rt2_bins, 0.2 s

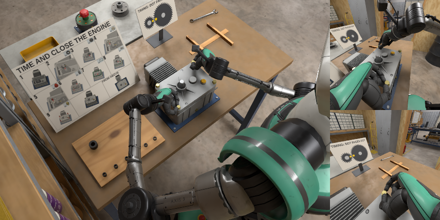R 517 -95 1008, 51 25 -82, 44 -90 0, 1, tips 19 37 106, 18 61 109, 7 45 62, -10 42 56, -22 42 51. L 394 91 1006, -44 -37 -82, -65 76 0, 1, tips 19 -35 106, 19 -57 107, 7 -45 63, -10 -43 56, -22 -42 51. Base. Camera 5 471 1926, 39 -32 -87, -63 -78 0

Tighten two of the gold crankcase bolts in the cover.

0 128 128 128 128 128 120 255 127 118 134 126 142 137 128 128 128 128 128 128 128 128 128 128 129 128 128 128 78 255 127 130 130 127 126 130 128 128 128 128 128 128 128 128 128 128 128 128
